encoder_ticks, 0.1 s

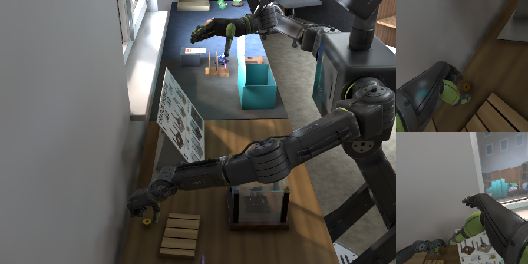R joints 95 59 -68 140 -140 67 -56, 455 -93 1277, 50 72 -47, 86 -36 35, 96, tips 15 -12 123, 21 106 124, 4 106 125, -13 107 122, -28 104 102. L joints 79 28 -110 50 107 -28 -12, 663 204 834, -1 -1 -100, -88 47 0, 27, tips 15 -18 124, 15 -76 126, 6 -44 74, -10 -40 66, -22 -39 60. Torso joints 460. Camera 480 1144 1754, 1 -84 -54, -100 0 -2
3126,2720,1277,3639,450,2807,1413,96,15,-12,123,21,106,124,4,106,125,-13,107,122,-28,104,102,2942,2364,802,2618,3264,1730,1911,27,15,-18,124,15,-76,126,6,-44,74,-10,-40,66,-22,-39,60,460

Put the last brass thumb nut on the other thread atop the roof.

3126,2720,1277,3639,450,2808,1413,96,15,-12,123,21,106,124,4,106,125,-13,107,122,-28,104,102,2933,2361,807,2609,3265,1734,1904,27,15,-18,124,16,-76,125,6,-44,74,-10,-40,66,-21,-39,60,460
